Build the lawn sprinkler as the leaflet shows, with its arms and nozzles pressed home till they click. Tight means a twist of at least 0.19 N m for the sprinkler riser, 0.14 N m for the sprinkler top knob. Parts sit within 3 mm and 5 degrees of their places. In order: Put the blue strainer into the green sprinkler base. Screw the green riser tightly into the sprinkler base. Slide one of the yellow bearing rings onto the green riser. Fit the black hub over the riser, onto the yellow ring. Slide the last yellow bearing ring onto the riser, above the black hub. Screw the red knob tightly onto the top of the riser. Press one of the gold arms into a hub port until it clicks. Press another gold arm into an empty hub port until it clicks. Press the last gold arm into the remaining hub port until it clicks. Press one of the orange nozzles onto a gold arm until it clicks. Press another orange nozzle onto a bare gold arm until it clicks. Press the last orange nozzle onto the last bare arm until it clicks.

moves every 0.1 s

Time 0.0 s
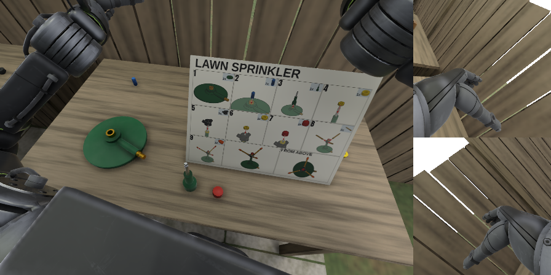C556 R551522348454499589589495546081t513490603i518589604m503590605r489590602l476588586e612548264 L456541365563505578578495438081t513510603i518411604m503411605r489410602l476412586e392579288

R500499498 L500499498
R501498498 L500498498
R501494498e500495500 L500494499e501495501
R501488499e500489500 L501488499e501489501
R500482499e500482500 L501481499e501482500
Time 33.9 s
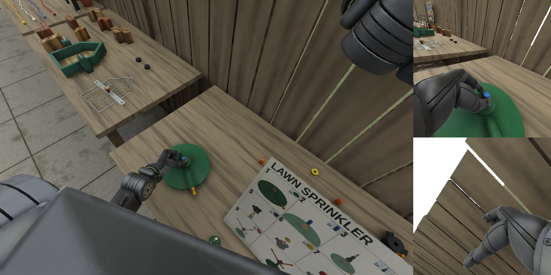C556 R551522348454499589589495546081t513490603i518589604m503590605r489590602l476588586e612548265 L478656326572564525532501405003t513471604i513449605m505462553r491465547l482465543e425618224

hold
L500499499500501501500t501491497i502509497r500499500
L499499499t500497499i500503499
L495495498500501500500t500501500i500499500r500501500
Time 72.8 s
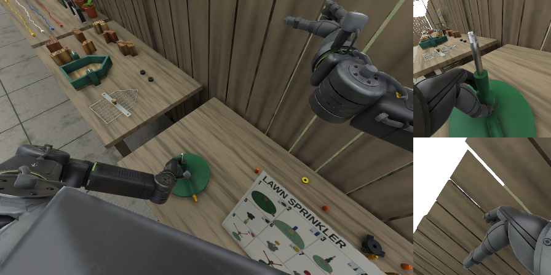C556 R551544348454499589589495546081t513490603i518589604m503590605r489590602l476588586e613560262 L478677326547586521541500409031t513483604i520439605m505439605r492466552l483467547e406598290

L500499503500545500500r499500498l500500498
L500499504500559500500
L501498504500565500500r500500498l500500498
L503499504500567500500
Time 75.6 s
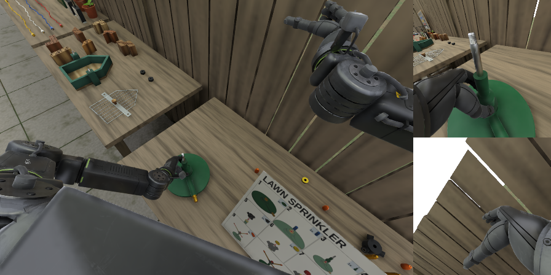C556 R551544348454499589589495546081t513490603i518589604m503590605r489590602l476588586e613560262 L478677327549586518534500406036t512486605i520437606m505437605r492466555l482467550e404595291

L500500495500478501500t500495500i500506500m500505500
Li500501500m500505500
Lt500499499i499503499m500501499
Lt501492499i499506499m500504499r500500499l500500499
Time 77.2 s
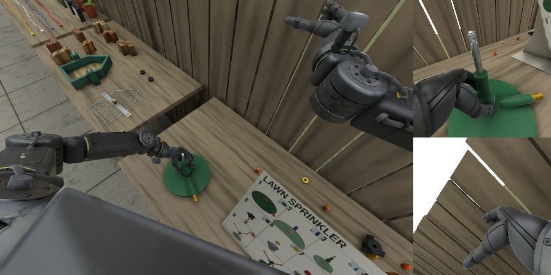C556 R551544348454499589589495546081t513490603i518589604m503590605r489590602l476588586e613560262 L479678327524586455411500454031t513483604i520439605m505440605r492466548l482467544e406593295

L505499499500568500500
L506499498500568500500
L506498497500563501500t501488498i499507499m500505499e576504535
L504498497500544501500t500497500i500502500m500502500e558499525
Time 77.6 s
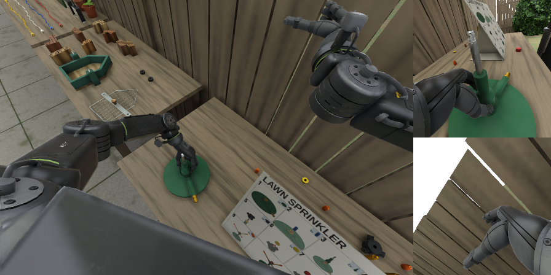C556 R551544348454499589589495546081t513490603i518589604m503590605r489590602l476588586e613560261 L479677327486586451404501529031t512483604i520439605m505439605r492466548l482466544e428596307

Lt500501500i500499500m500499500e532496515
L500499498500505501500t500501500
L499499498500493500500t500501500i500498500m500498500
L497500499500472500500t500502500i500497500m500497500
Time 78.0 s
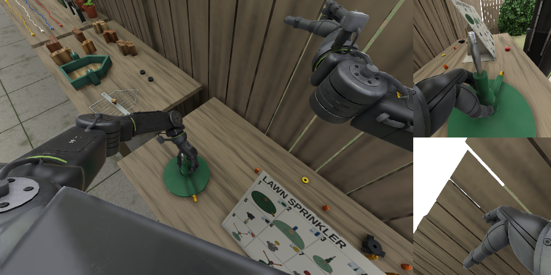C556 R551543347454499589589495546081t513490603i518589604m503590605r489590602l476588586e613560262 L479677327482586452406500534036t512486604i520437605m505438605r492466548l482466544e434595311

L496500499500452500500t500504500i500495500m500494500r500500502l500500501
L494500500500439500500t501504500r500500503l500501502e432493470
L494498499500434499500i500497500r500501503l500501504e433489466
L494498498500433499500t500501500r500501505e441486465
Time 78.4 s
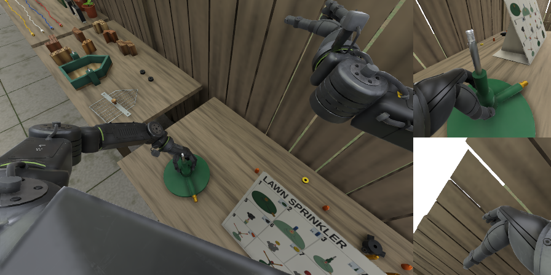C556 R551543348454499589588495546081t513490603i518589604m503590605r489590602l476588586e613560262 L479677327517586452406499466045t513490605i520433605m505432605r492466551l482467547e414593302

L495498497500432499500e453485468
L496498496500432499500r499499503l500500501
L497498495500432499500r499500501l500500501
L498498494501432499500r500500501l500500501e493500492
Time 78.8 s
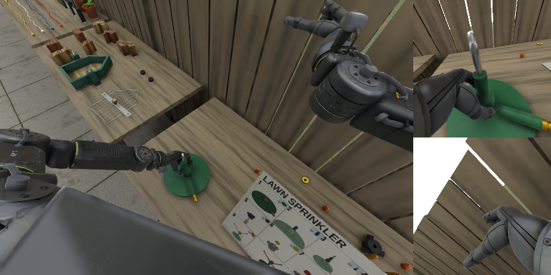C556 R551544348454499589588495546081t513490603i518589604m503590605r489590602l476588586e613560262 L479677327547585479459500409045t512490604i520432605m505432605r491466555l482467548e401588294

L498499494501432500500t500496500i500503500m500503501r500500501l500500502
L498500492500432500500t500495500i500505500m500504501
L498501491499438501500t500495500i500505500m500505500
L498500493500457501500t500495500i500505500m500505500
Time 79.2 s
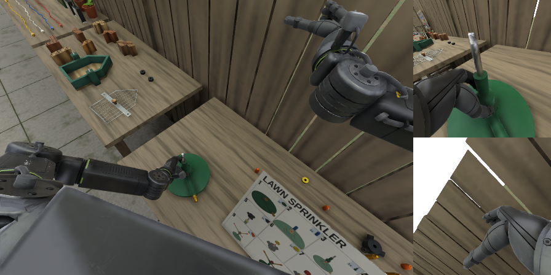C556 R551543348454499589589495546081t513490603i518589604m503590605r489590602l476588586e613560262 L478677327549585518534500406037t512486605i520437605m505436605r492466555l482467550e404595290

L499500495500478501500t500501500i500505500m500505500
Li500501500m500505500
Lt501496499i500502499m500501499
Lt501489498i499505499m500504498r500500498l501500499
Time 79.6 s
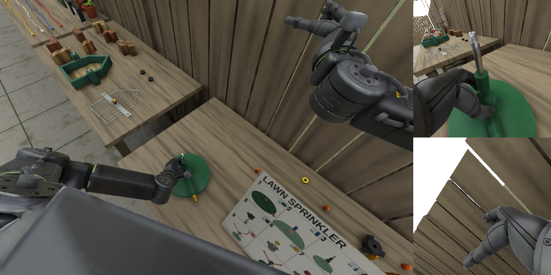C556 R551544348454499589589495546081t513490603i518589604m503590605r489590602l476588586e613560262 L478677326546586523545500411034t513485604i520438605m505438605r492466555l482467550e406599289

Lt501483497i499508499m500507498l501500498
Lt501484497i499509499m500508498r500500497
L500499499500502500500i499510498m500509498l501500498
L500499500500509500500t501485497r500500498l501500498
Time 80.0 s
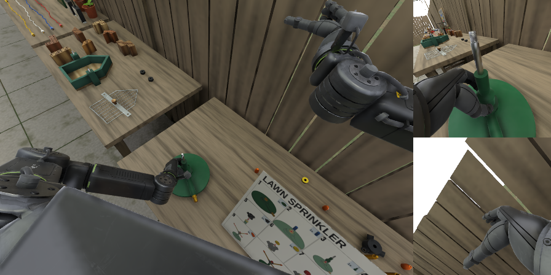C556 R551544348454499589589495546081t513490603i518589604m503590605r489590602l476588586e613560262 L478677326546586523544500410032t513483604i520439606m505439605r492466553l483467548e406599289

L500499502500528500500r500500498
L500499504501547500500m500509497r500500498l500500498
L501499505501560500500
L502499504500565500500t501484496r500500498l500500498
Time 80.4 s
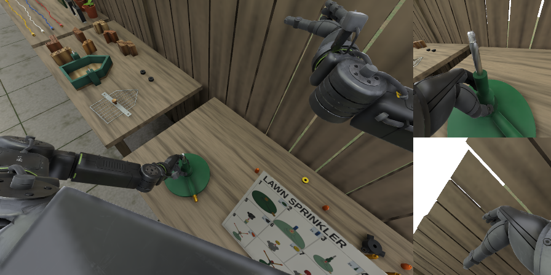C556 R551543348454499589589495546081t513490603i518589604m503590605r489590602l476588586e613560262 L479677327552586496491501400031t512484604i520440605m505440605r492467551l482467546e402591292

L503499504500567500500
L502499503499568501500
L502500502500568501500i499506499m500506499r500499498l500499499
L502499501500568501500e538518523
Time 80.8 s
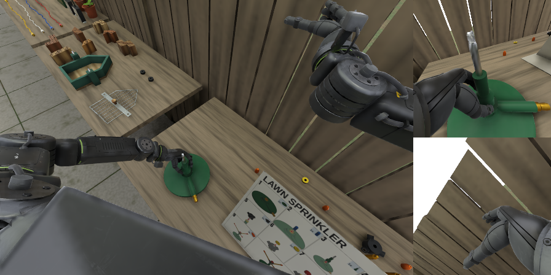C556 R551544348454499589589495546081t513490603i518589604m503590605r489590602l476588586e613560262 L479678327532586460421500438031t513484604i520441605m505440605r492466548l482467544e404591294

L504499501500568500500
L505499500500568500500
L506499499500568500500
L505499499500561501500t501489498i499505499m500505499r500499500e576503533
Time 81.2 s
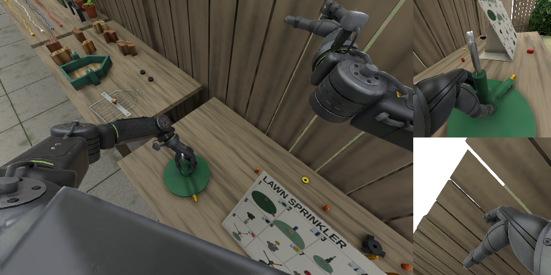C556 R551543348454499589589495546081t513490603i518589604m503590605r489590602l476588586e613560262 L479677327493586449401501515031t513483604i520440605m505439605r492466548l482466544e423596305

L504499499500541501500t500498500i500501500m500501500r500499500e556498524
L502499499500520501500t500501500i500499500m500499500r500501500e531496513
L500499499500504501500t499501500i500499500m500498500r500501500
L499499499500491500500t499501500i500498500m500498500
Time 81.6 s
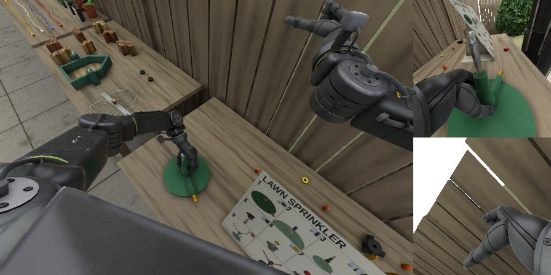C556 R551543348454499589589495546081t513490603i518589604m503590605r489590602l476588586e612560262 L479677327480586452408500539035t513486604i520438606m505437605r492466548l482466544e435595311

L497500499500470500500t499502500i500497500m500497500
L496500500500451500500t500505500i500494500m500495500r500500501l500500501
L495499500501438500500t500503500r500500502l500501503e431492471
L494498499501433500500r500500504e433488466
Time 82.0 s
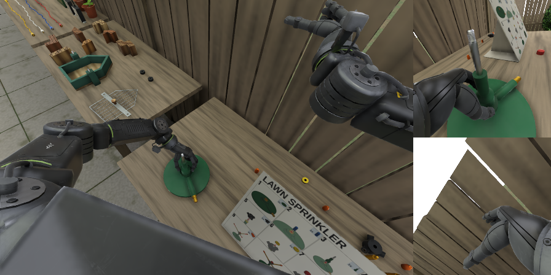C556 R551543348454499589588495546081t513490603i518589604m503590605r489590602l476588586e613560261 L479678327508586450401499484044t512489604i520433606m505433605r492466549l482467545e420594304

L494498497500432499500l500501504e441486465
L495498496500432499500l500500503e454486469
L496498496500432499500r500500502
L498498496501432499500e481491486
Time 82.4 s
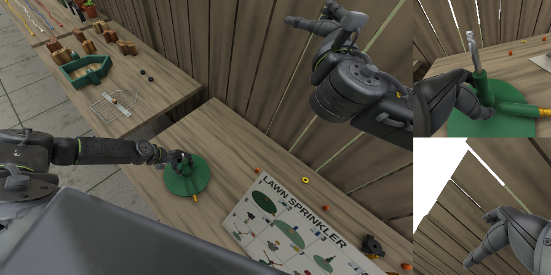C556 R551543348454499589588495546081t513490603i518589604m503590605r489590602l476588586e613560262 L479678327542586471444500417044t512489604i520432606m505432605r492466553l482467549e403589295

L498498495501432499500r500500502l501500501e493504488
L497500493500432500500t500496500i500504500m500504500r500500502e503519487
L497500492500432500500t500495500i500505500m500505500e514531486
L498500491500439500500t500495500i500505500m500505500e522536487
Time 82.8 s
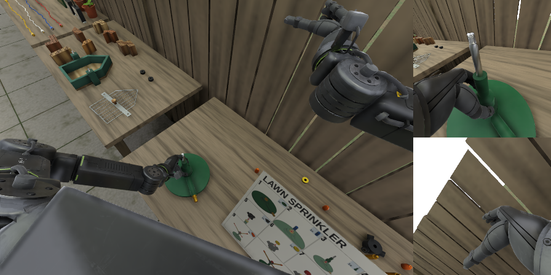C556 R551543348454499589589495546081t513490603i518589604m503590605r489590602l476588586e613560262 L479677327551585511520500402038t512487604i520436606m505436605r492466555l483467550e402593291

L499500493500459501500t501500500i500506500m500505500
Lt500501500i500506500m500505500
Lt500499500i500502500m500501500
Lt500492499i499504499m500503499
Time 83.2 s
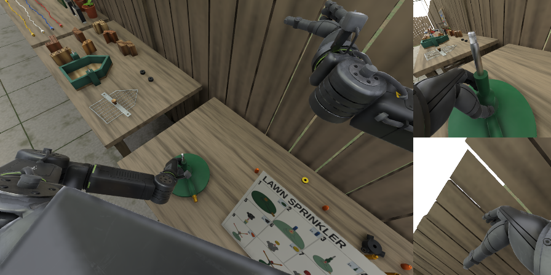C556 R551544348454499589589495546081t513490603i518589604m503590605r489590602l476588586e613560262 L478678326546586523545500411035t513486604i521439606m505439606r492466555l483467550e406599288

Lt501485498i499506498m500505498r500500498l500500498
Lt501483497i499508498m500507498
L500499498500501500500t501485497i499509498m500507498r500500497
L500499499500509499500t501484497i498511498m500509498l501500498
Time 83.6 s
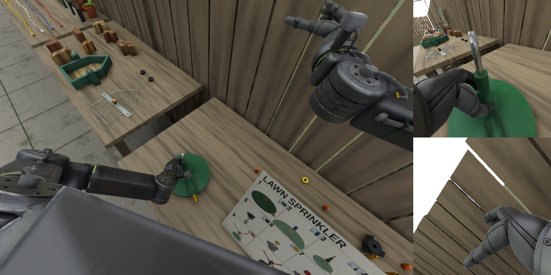C556 R551544348454499589589495546081t513490603i518589604m503590605r489590602l476588586e613560262 L478678326546586523544500410031t513483604i521439605m505439605r492466552l482467548e406599288

L500499501500528499500r499500498
L500499503500547499500m500509497r499500498l500500498
L501499504501560500500
L502499504501565500500t502484496r500500498l500500498
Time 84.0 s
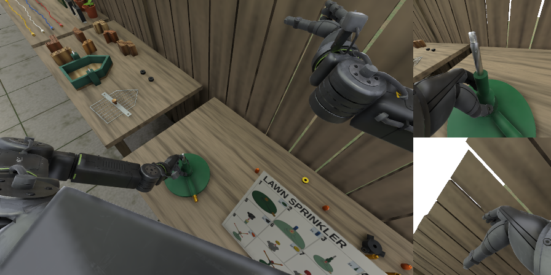C556 R551543348454499589589495546081t513490603i518589604m503590605r489590602l476588586e613560262 L479678327552585496491501400031t512484605i519440605m505440605r491466550l482467546e402591291

L503499504500567500500
L503499503500567501500
L503500501500568502500t502482496i500508498m500507498r500499498l500499499e524514514
L504499500500568501500
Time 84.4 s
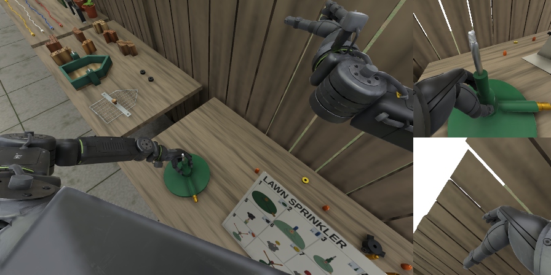C556 R551544348454499589589495546081t513490603i518589604m503590605r489590602l476588586e613560262 L479678327531586460421500439031t513484604i520440605m505440605r492466548l482467544e404591294

L505499500500568500500
L505499499499567500500e565513537
L505499498499567500500e575509537
L505498497500561501500t500489498i499506499m500505499r500499500e575503533
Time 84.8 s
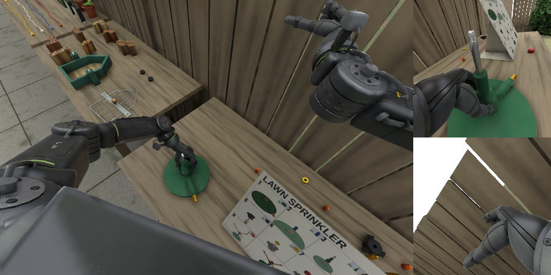C556 R551543348454499589589495546081t513490603i518589604m503590605r489590602l476588586e613560262 L479678327493586449401501515031t513483604i520439605m505440605r492466548l482466544e423595305

L503498497500542501500t500498500i500502500m500502500r500499500e554500520
Lt500501500i500499500m500499500r500501500
L500499498500504500500t500502500i500499500r500501500
L498500499500490500500t500502500i500498500m500498500
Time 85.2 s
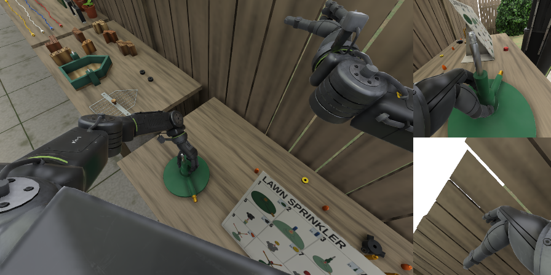C556 R551543347454499589589495546081t513490603i518589604m503590605r489590602l476588586e612560262 L479677327480586453408500539035t513486604i520438606m505438605r492466548l482466544e435595310

L497500499500469500500t500502500i500498500m500498500
L496500499500450500500t500505500i500494500m500494500r500500501l500500501e443496479
L495499499500438499500t500503500l500501503e431492470
L494498498500434499500r500500504e433489465
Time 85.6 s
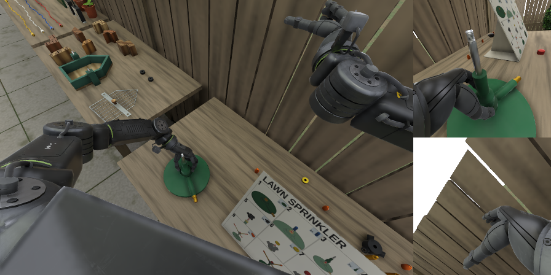C556 R551543348454499589588495546081t513490603i518589604m503590605r489590602l476588586e613560262 L479678327508586450401500484044t512489604i520432606m505433605r492466549l482467545e420594304

L494498498500432499500e442488464
L495498497500432499500m501500500l501500503e453486468
L497498496500432499500r500500502l501500503
L498497495500432498500l500500502e482489489
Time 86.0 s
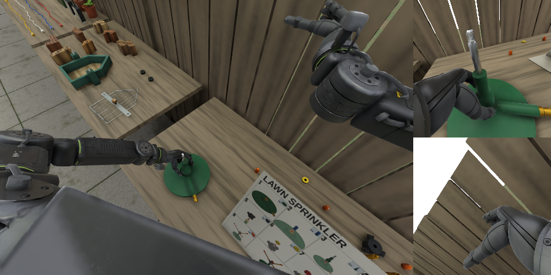C556 R551543348454499589588495546081t513490603i518589604m503590605r489590602l476588586e613560262 L479678327542586471443500418045t512490604i520432606m506432605r492466553l482467549e403589294

L498497495500432498500r500500502l500500501e494501491
L497499493500432499500t500496500i500504500m500504500r500500503l500500501
L497501492499432501500t500495500i500505500m500505500
L498500491499439501500t500495500i500506500m500505500
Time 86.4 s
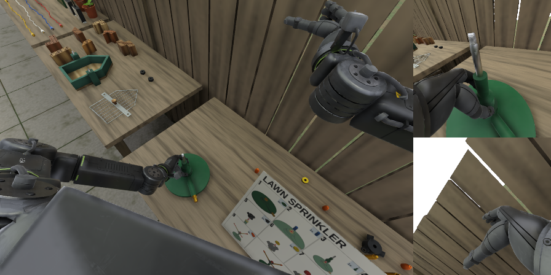C556 R551544348454499589589495546081t513490603i518589604m503590605r489590602l476588586e613560262 L479678327551585510520500402038t512487605i520436606m506436605r492466556l482467550e402593291

L499500492500459501500t500495500i500506500m500505500
L500500495500479501500t500501500i500506500m500505500
Lt501500500i499502500m499500500
Lt501494499i499504499m499503499r500500499
